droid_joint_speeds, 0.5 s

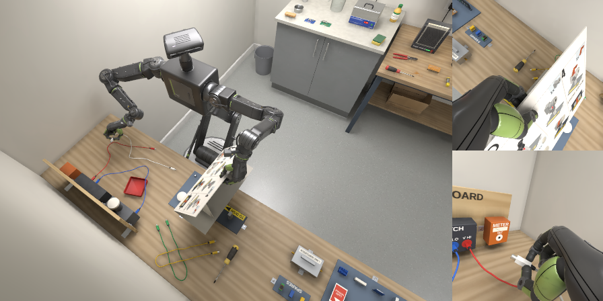R joints 77 55 -104 129 5 -101 138, 494 -265 165, 61 -2 -79, 52 -74 42, 1, tips 18 36 106, 18 57 108, 6 45 62, -10 43 55, -22 42 51. L joints 4 96 27 86 -79 93 -105, 413 503 404, 22 -66 -72, -49 -71 50, 0, tips 22 -46 121, 23 -59 124, 6 -52 122, -10 -43 56, -22 -42 51. Torso joints 438. Base. Camera 763 824 1364, -41 -34 -85, -57 82 -5

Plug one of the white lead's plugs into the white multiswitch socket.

[0.00, -0.02, 0.00, -0.01, 0.01, -0.01, 0.00, 1.00, 0.000, 0.000, 0.000, 0.000, 0.000, 0.000, 0.000, 0.000, 0.000, 0.000, 0.000, 0.000, 0.000, 0.000, 0.000, -0.01, 0.00, 0.00, -0.02, 0.00, -0.01, -0.02, 1.00, 0.000, 0.000, 0.000, 0.000, 0.000, 0.000, 0.000, 0.000, 0.000, 0.000, 0.000, 0.000, 0.000, 0.000, 0.000, 0.000, 0.009, 0.031, 0.000]
